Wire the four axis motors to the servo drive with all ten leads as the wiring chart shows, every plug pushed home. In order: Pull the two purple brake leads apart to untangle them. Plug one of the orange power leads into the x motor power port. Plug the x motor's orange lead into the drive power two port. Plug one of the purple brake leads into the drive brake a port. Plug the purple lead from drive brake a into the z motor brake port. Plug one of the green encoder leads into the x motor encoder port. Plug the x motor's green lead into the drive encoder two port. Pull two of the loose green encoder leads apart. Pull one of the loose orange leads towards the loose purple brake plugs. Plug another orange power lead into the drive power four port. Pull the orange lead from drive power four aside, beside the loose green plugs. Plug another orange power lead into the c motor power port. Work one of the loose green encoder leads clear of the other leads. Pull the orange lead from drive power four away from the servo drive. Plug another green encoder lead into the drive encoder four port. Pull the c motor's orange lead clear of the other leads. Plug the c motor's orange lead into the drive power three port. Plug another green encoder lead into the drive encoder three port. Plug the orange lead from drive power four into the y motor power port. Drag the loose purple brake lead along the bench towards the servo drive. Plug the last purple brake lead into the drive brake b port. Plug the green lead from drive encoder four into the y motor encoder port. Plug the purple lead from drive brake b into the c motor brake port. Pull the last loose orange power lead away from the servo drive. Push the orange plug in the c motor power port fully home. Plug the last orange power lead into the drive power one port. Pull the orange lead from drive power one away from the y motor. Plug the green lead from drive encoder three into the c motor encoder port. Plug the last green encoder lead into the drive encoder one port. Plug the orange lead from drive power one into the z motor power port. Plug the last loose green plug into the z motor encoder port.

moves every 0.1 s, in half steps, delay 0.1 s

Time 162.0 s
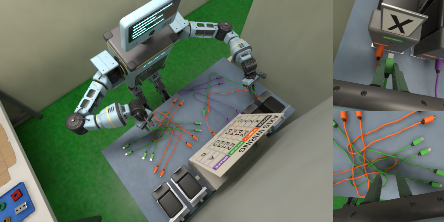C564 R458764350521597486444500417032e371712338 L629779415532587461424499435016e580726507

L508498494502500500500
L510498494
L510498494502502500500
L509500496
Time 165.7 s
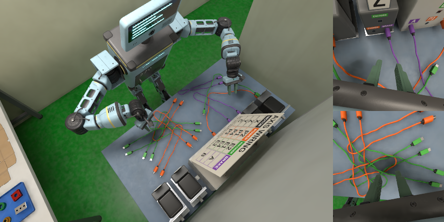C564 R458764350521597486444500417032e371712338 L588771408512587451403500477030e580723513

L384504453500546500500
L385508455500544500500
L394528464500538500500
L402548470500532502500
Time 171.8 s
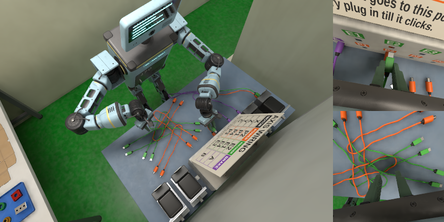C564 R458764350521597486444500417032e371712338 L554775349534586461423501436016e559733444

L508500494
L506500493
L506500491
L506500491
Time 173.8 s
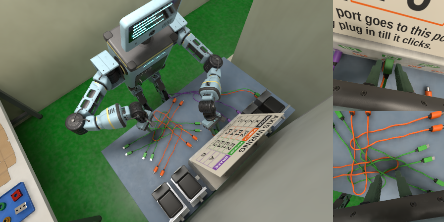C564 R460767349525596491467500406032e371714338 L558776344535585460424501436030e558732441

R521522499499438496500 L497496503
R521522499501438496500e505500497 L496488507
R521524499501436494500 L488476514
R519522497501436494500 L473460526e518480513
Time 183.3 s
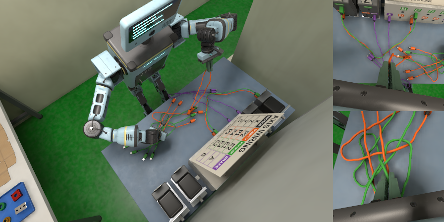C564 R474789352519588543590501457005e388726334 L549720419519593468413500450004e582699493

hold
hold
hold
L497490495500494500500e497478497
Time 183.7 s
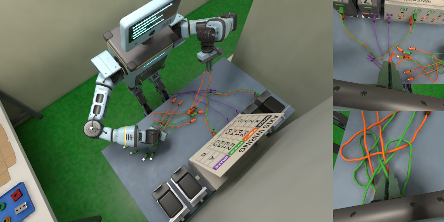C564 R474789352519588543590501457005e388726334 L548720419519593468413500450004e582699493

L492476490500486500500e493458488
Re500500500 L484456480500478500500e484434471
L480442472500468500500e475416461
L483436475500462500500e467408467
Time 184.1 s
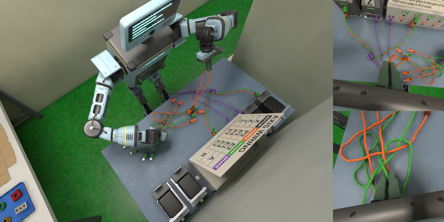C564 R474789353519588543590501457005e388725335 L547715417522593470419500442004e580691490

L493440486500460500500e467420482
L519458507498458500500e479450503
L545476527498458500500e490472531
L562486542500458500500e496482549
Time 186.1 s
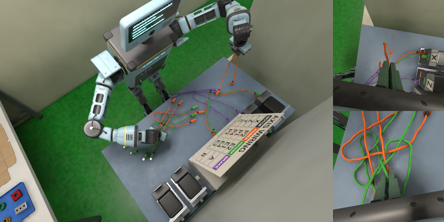C564 R474789352519588543590501457005e388725334 L590716445522595523563504422003e577682508

L424542525497472520500
L426550523497482522500
L429552520495492521500
L432554518495496521500
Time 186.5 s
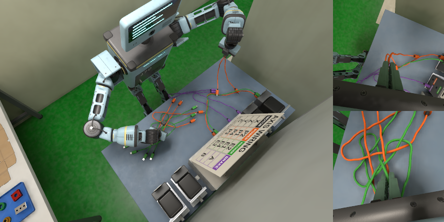C564 R474789352519588543590501457005e388726335 L572728451501597524577514438003e577688515

L432552518495498521500
L434556519495500521500
L438558516495500519500
L445564513495500519500
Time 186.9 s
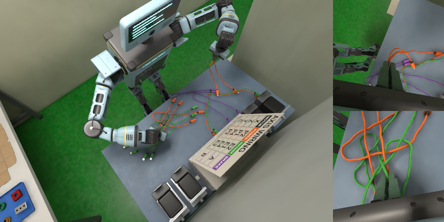C564 R474789352519588543590501457005e388725335 L559738455488597521576522439003e577693520

L450568512495500521500e496526524
L453572513495500521500
L456570512493500519500
L456572512496500517500
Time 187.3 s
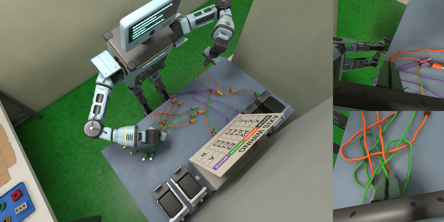C564 R474789352519588543590501457005e388726334 L548753458473595517572532438003e577699524

L458574510496500517500
L465576510496502516500
L473578508497502512500
L480580505496500507500
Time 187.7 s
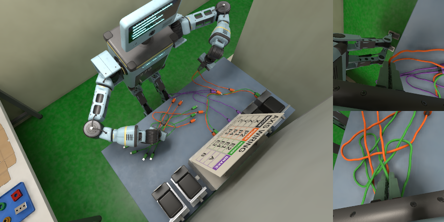C564 R474789352519588543590501457005e388726334 L538771461460590515566539436003e577707526

L484582504497500505500
L487580503499500506500
L491574502499500504500
L496556501
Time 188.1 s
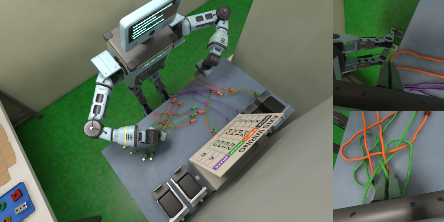C564 R474789352519588543590501457005e388726334 L534789461455588514564542435003e578713523

L500538502
L500518500
L500506500
hold
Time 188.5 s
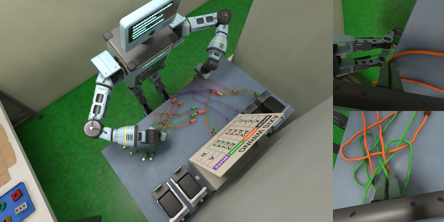C564 R474789352519588543590501457005e388726334 L534796461455588513564542435003e579714521

hold
hold
hold
hold
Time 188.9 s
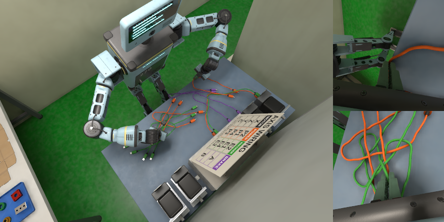C564 R474789352519588543590501457005e388726334 L534796462455589513564542435003e579714521

L508494508498504500500
L516488518494508499500
L529480532490512500500
L540474545488518499500
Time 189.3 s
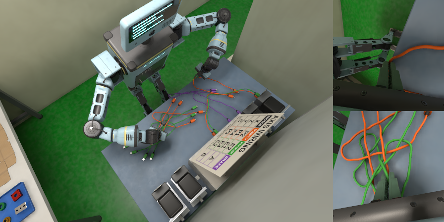C564 R474789352519588543590501457005e388726334 L535795463456589512562540433003e577714525

L545472552486522499500
L546474555484522498500
L549482553484522500500
L551498554485520502500
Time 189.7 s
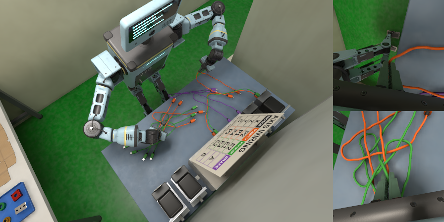C564 R474789352519588543590501457005e388726334 L545789474458591508551531420003e569713542

L551514554487520503500
L551526554487522503500
Re500498500 L549530551486520505500e477508525
L544528548488518505500e481510518
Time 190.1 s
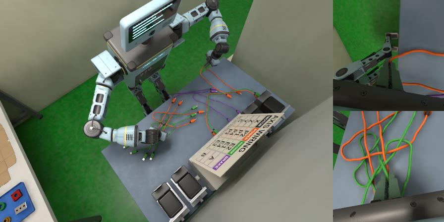C564 R474789352519588543590501457005e388726334 L557792487457590504535521409003e559714554

L533520535491514502500
L521514522494508501500
L510506511498504501500
L503502503
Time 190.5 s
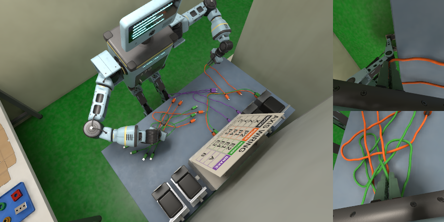C564 R474789352519588543590501457005e388725334 L563795493455589502527516405003e558715556

hold
hold
hold
L500490498499500498500
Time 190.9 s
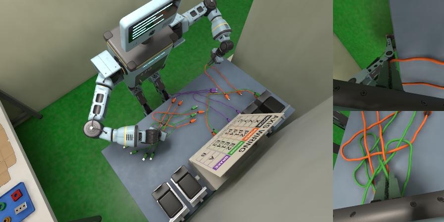C564 R474789352519588543590501457005e388725334 L564796494454589503527517405003e558715555

L501476496497498497500
L500458492497496495500
L499442489495496495500
L501432488495496495500
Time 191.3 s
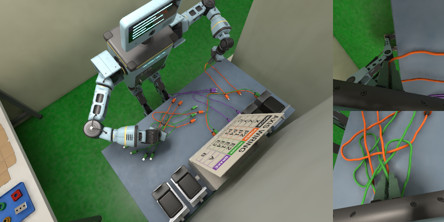C564 R474789352519588543590501457005e388725334 L564787492458591499529513405003e554715559

L501430488495494495500
L501428486494494492500e480508514
L501428486494494492500e485512511
L504430484493494494500e495506503
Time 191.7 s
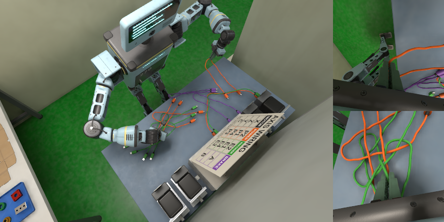C564 R474789352519588543590501457005e388725334 L564773490463593494533507406003e551715562

L509432482493496494500e505500495
L510432476495496495500e513500491
L513432472495496495500
L515434473494496492500
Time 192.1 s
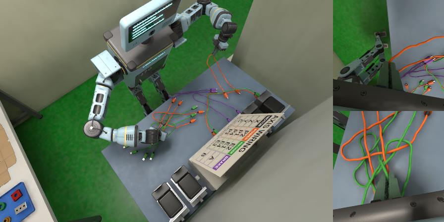C564 R474789352519588543590501457005e388725334 L567756484468594488538501407003e553716560

L515434473494496492500
L513434470493496494500
L515434471493494494500
L518436469496494493500
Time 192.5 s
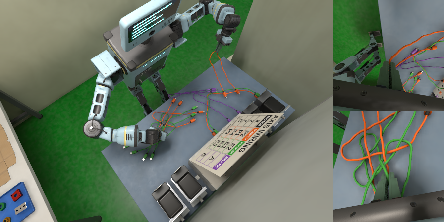C564 R474789352519588543590501457005e388725334 L570741478474595482541494409003e557713556

L521438466496496493500
L522444460494496492500
L525446457494496492500
L527446455494496492500
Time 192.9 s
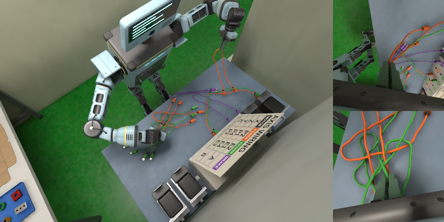C564 R474789352519588543590501457005e388725334 L574730471480595478543489411003e562710551

L527446455494496492500
L527446455494496492500
L527448455494496492500
L530452454494496492500
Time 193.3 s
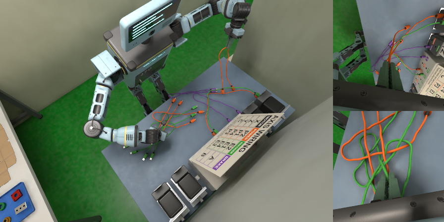C564 R474789352519588543590501457005e388725334 L581717460486595473545482413003e570703539

L531456450495496495500e519470455
L532462446497498495500e518464453
L534464445497498495500
L532466446497498497500
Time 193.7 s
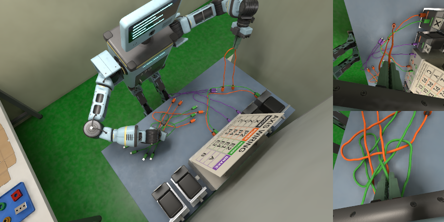C564 R474789352519588543590501457005e388725334 L589708448491595470546478414003e575695528

L528468451497498497500
L522476462
L514484477499500498500
L507492489
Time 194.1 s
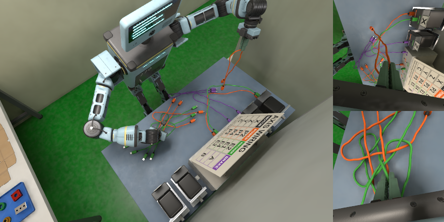C564 R474789352519588543590501457005e388725334 L593703440492595469546476415003e577691519

hold
hold
hold
hold
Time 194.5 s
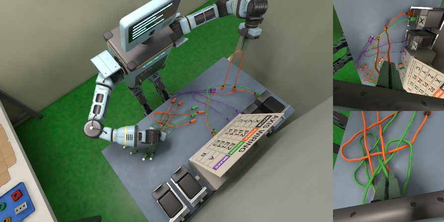C564 R474789352519588543590501457005e388725334 L594702439492595469546476415003e577691519

hold
hold
hold
hold
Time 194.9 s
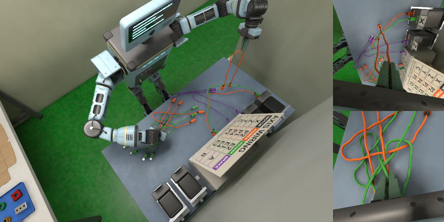C564 R474789352519588543590501457005e388725334 L594702439492595469546476415003e577691519

hold
hold
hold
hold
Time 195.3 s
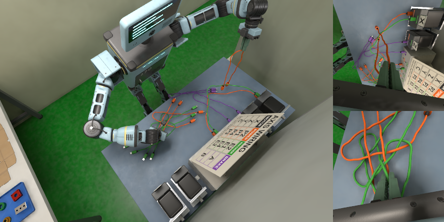C564 R474789352519588543590501457005e388725334 L594702439492595469546476415003e577691519

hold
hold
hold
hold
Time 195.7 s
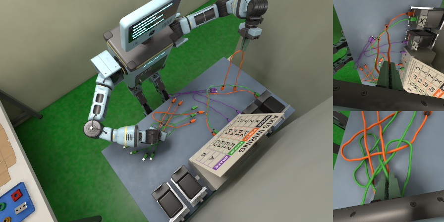C564 R474789352519588543590501457005e388725334 L594702439492595469546476415003e577691519

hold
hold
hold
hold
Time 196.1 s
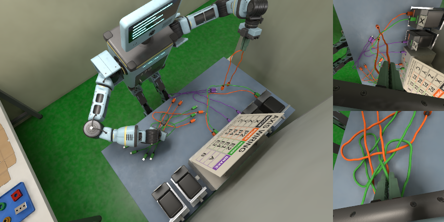C564 R474789352519588543590501457005e388725334 L594702439492595469546476415003e577691519

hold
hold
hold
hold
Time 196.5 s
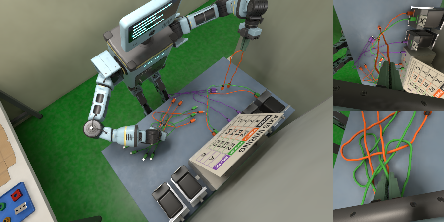C564 R474789352519588543590501457005e388725334 L594702439492595469546476415003e577691519

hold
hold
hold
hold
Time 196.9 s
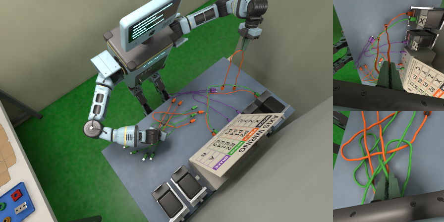C564 R474789352519588543590501457005e388725334 L594702439492595469546476415003e577691519

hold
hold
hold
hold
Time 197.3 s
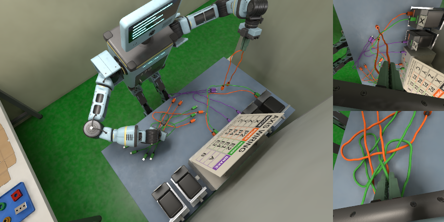C564 R474789352519588543590501457005e388725334 L594702439492595469546476415003e577691519

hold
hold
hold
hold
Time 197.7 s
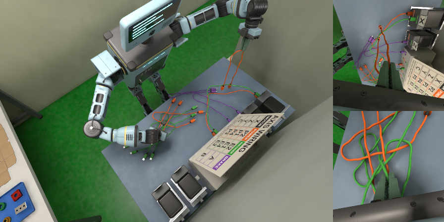C564 R474789352519588543590501457005e388725334 L594702439492595469546476415003e577691519

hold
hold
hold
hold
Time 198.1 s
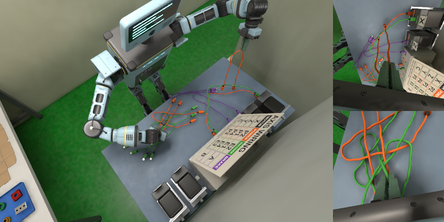C564 R474789352519588543590501457005e388725334 L594702439492595469546476415003e577691519

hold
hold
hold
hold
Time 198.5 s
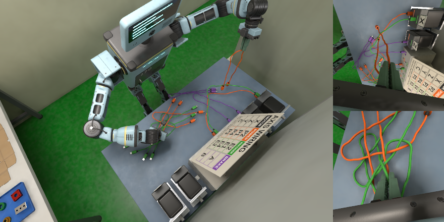C564 R474789352519588543590501457005e388725334 L594702439492595469546476415003e577691519

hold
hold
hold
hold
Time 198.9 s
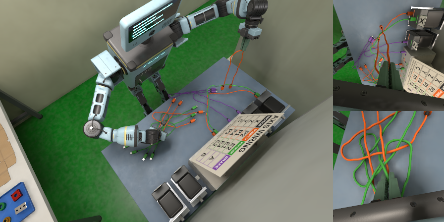C564 R474789352519588543590501457005e388725334 L594702439492595469546476415003e577691519

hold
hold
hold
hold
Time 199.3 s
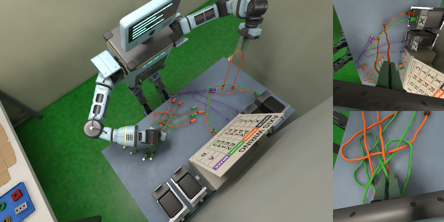C564 R474789352519588543590501457005e388725334 L594702439492595469546476415003e577691519

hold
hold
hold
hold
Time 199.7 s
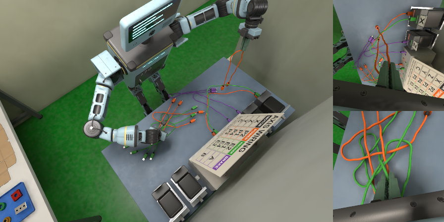C564 R474789352519588543590501457005e388725334 L594702439492595469546476415003e577691519

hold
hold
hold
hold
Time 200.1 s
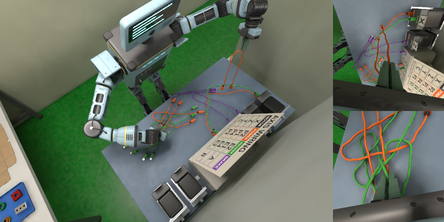C564 R474789352519588543590501457005e388725334 L594702439492595469546476415003e577691519

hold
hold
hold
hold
